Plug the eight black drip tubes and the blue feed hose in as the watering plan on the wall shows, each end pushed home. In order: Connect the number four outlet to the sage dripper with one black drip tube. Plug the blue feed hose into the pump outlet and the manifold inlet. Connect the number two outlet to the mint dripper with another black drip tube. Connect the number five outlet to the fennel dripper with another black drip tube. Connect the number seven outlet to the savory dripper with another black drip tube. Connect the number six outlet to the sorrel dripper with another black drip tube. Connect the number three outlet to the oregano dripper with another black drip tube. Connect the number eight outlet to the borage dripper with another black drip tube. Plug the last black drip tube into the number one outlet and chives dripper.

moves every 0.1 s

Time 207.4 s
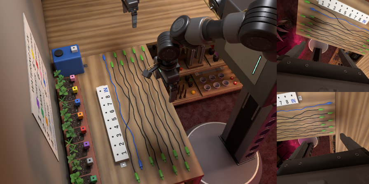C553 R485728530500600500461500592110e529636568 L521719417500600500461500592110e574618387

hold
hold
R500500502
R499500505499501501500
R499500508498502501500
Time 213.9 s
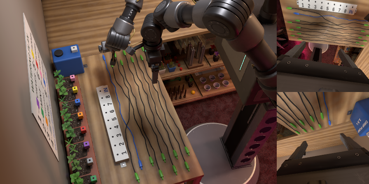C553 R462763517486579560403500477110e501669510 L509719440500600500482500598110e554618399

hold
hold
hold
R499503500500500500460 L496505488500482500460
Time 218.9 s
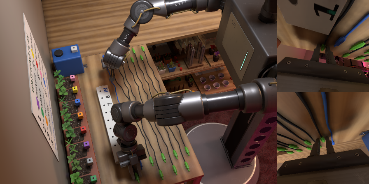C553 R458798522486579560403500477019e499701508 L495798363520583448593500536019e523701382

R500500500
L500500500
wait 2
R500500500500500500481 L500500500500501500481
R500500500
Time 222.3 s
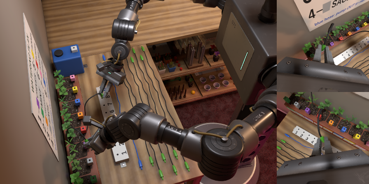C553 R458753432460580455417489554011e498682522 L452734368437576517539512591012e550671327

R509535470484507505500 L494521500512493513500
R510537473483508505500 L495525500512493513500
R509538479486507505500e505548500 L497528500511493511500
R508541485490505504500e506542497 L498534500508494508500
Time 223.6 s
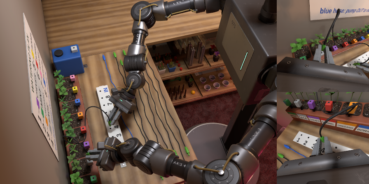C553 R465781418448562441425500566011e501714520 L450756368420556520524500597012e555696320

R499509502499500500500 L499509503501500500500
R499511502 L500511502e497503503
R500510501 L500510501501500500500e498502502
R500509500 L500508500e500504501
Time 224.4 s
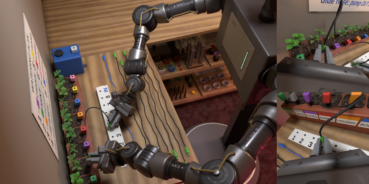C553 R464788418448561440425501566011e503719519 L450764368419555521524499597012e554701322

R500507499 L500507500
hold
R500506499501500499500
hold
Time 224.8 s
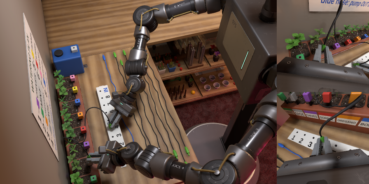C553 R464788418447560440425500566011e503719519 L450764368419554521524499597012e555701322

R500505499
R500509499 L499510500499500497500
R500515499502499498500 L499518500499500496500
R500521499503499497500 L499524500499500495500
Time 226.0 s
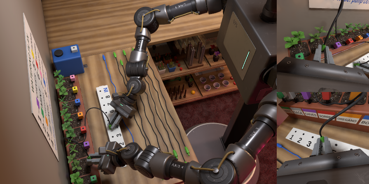C553 R464790418447560441426500567011e503720518 L450766368419555520524499597012e554702322

R500498499500499499500 L500497500500501499500
hold
hold
R500498499500500500510 L500497500500500500510
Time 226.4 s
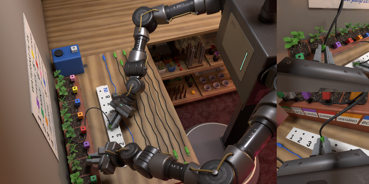C553 R464790418448561441425500566011e503720519 L450766368420556521525499597012e554701322

R500498499500500500508 L500497500500500500508
hold
R501500501
R502498503 L502500500
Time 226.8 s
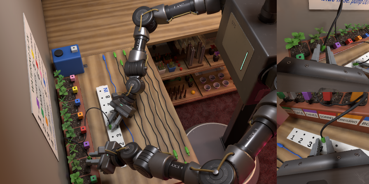C553 R464789418448561440425500566019e503719518 L450765368420556521524499597020e554701322

R507488515502499499500 L514491499498502498500
R512477527505497499500 L526481498495504495500
R513473533510495498500e493466525 L530480500491506492500
R510477533514493497500e492459515 L526486503488507489500
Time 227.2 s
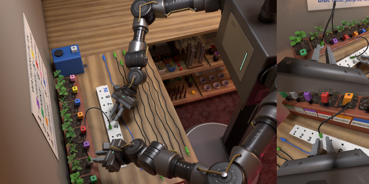C553 R468782427451566443422497563019e501711527 L458759368424562521529503596020e558694318

R504481535517492496500 L522493504487508488500
R501484538518491495500 L520497504487509487500
R499484540518491495500 L520499505487509487500
R499484542517491495500 L521498507486509487500e485472517
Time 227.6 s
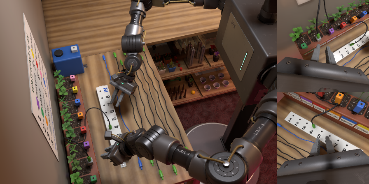C553 R468776440459579453416488553019e499696531 L465757370437575518540512591020e554684321

R497485545518492496500 L522500509486509487500
R496488547518492496500e501467506 L520502509486508487500
R494491548518492495500e503470508 L519505509486508487500
R492493549518491495500e503473506 L518507508486508487500
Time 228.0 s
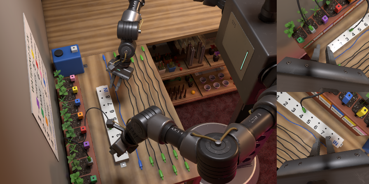C553 R466770460469591472409480536019e499683535 L474758374455589507556521580020e547674329

R492496550517492495500 L518509509487508487500
R490496550517492496500 L518509510487509487500
R490500550517492496500 L518512509487509488500
R490502550518491496500 L517513508486509488500
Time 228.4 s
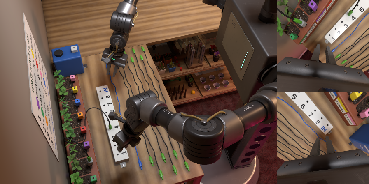C553 R462768481476597491404479520019e500676537 L482762378473596495569523569020e539671341

R489505549518491496500e500491494 L516515507487508488500
R489507547517492496500 L515516507487508487500
R489509546517492496500 L515518507487508487500
R490511545517492496500 L515519507486509488500
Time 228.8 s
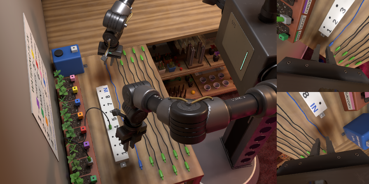C553 R457771500481597512402481503019e500674535 L488768381489597480580521556020e531672355

R490514543517491496500 L514520506486509488500e485509543
R490515540517491496500 L512520505487509488500e486506550
R491517537518492496500 L511520503487508488500e488510551
R492518532517492497500 L510520502487508488500
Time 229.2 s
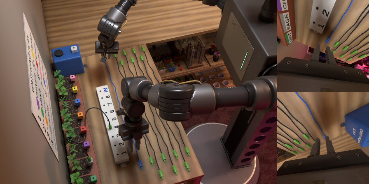C553 R452777517484593533402487487019e499679529 L493776383502593463590515542020e525675374

R493519528517491497500 L509521502487509488500
R493519524517492497500e497528478 L508520500487509488500e497515526
R495518519516492497500e498530477 L506519500487508489500
R497516513514493497500e499530479 L503517500488506490500
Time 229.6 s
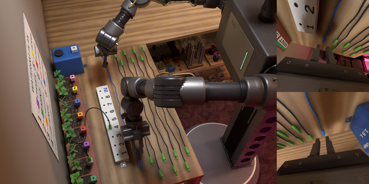C553 R449785527482583552404496474019e498689520 L496785383512584446596504529020e522686391

R498513506509495498500e501522486 L502513502492504493500
R500512504e501517495 L502510500
L501505499
hold
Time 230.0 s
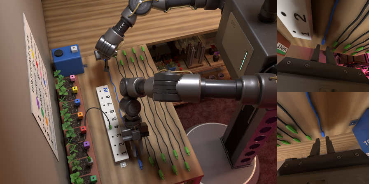C553 R448789529481579558405500469019e498696516 L497789383516579440597500525020e522693399

R500500500 L500501500500501500500
R500501500501500500500
hold
hold
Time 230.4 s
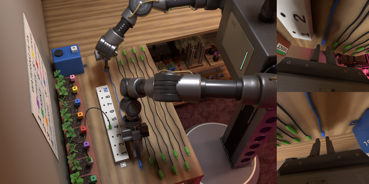C553 R448790529481579559405500469019e498696516 L497789384515579440597500524020e523694399

R500499500
hold
hold
R500499501
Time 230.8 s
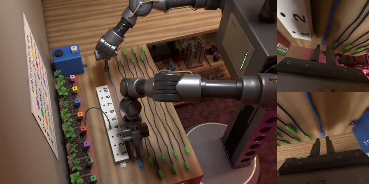C553 R448789529481579559405500469019e498696516 L497789383515579440597500524020e523694399

hold
R501499500
hold
hold
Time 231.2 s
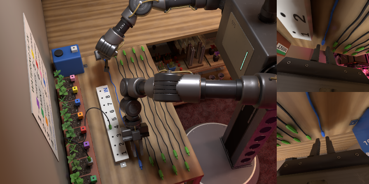C553 R448789529481579559405500469019e498696516 L497789383515579440597500524020e522694399

hold
R498509505 L502508494500499500500
R496517510 L504516488
R496521513e504522508 L504520486500499500500
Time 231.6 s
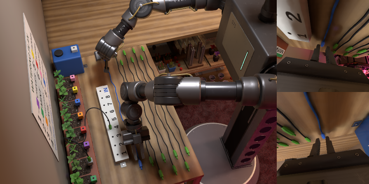C553 R448793531481579559405500469019e499699516 L498792381516579440597500525020e523696398

R496517511e504520509 L502516487
R498512510e503515507 L502511491
R498506505e503509505 L502506495
R500502502e502503504
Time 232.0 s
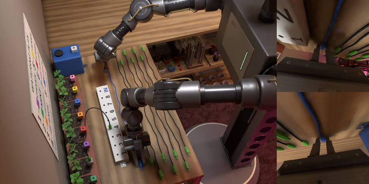C553 R446798535481579559405500469019e500706518 L499798377516579440597500526020e523700395

R500501500
hold
hold
hold
R500499500499500500481 L500500500500500500481
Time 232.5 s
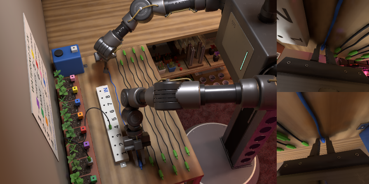C553 R446798535481579559405500469019e500706518 L499798377516579440597500526020e523700395

hold
hold
hold
hold
hold
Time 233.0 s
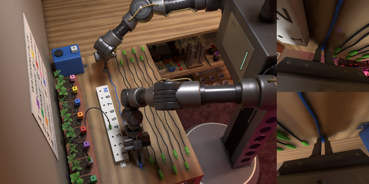C553 R446798535481579558405500469011e500706519 L499798377516579440597500526012e523700395

R500489497 L498489502501499501500
R498469492498501501500 L495468507502498502500
R495453488494503502500 L492452512505497505500
R494447487490505503500 L490448515508495507500e500448484
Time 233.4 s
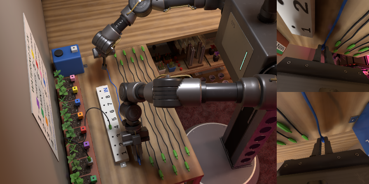C553 R445788532481581556404498471011e498697522 L496787380514581443596503528012e522690392

R493448487487507503500e500458520 L487448517509493509500e503446487
R491449487486507503500e502459517 L485450520510492509500e506449488
R488449487485508503500e504457512 L482451522511492510500e507455487
R487451487484508503500e506457509 L480455524512492510500
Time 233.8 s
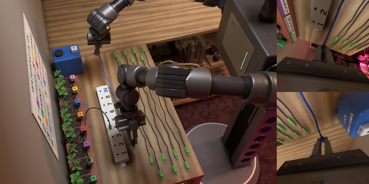C553 R442766527482590541402489482011e499680529 L490766388507590456592511538012e524669387

R485451488484508504500e507462509 L479457526512492511500
R485454490484508504500 L477460529513492512500
R484458491483508504500 L476464531513492512500
R483462492483508504500 L475469534513491512500
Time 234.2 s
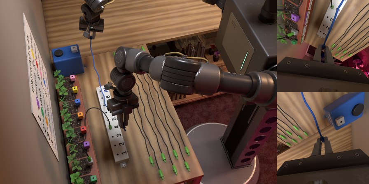C553 R435747522482596521402482497011e501668533 L480749399496596472584518551012e527658383

R483466493484508504500 L476475536512491511500
R483470494484509504500 L476479537512491512500
R483473494483509504500 L476484539513492512500
R484477495483508504500 L477490539513492512500e499501505
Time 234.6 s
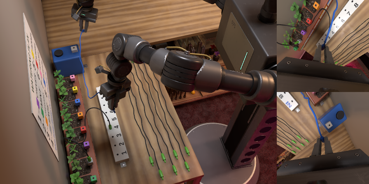C553 R429734519478598500403478514011e502664535 L470740414482598487573522565012e528656385

R485481497484508504500 L478495541513492512500
R485485498484508504500 L479500543513491512500
R486489498483508504500 L480505543513491512500
R487493498483508504500 L481509543512492512500
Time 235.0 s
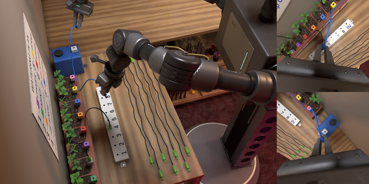C553 R422728517473594480407479530011e503665539 L461740431466594501560521577012e527660388

R488496499484508504500 L483513543512492512500
R489499499484509504500 L485518543513491513500
R490504499483508504500 L486522541513492513500
R490507500483508504500 L488526540513492512500
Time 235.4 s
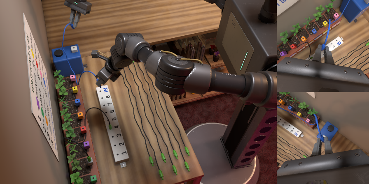C553 R418727517465586463412484545011e504670548 L453747448449585511547517587012e524670393

R492511501483508504500 L489529538513492512500
R493514501483509504500 L491532536513491512500
R494518501483509505500 L493534532512491513500e500539515
R495521500484508505500 L496536528512492513500e501539514
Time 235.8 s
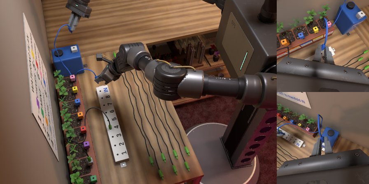C553 R414733517456574449419492559011e508682561 L449759463434573517533508594012e522686399

R497525501485507504500 L498539524511493511500e503541514
R498530501488506503500 L499541518508495508500
R498530500493504502500 L500536512504497505500
R500528500497502501500 L502531506
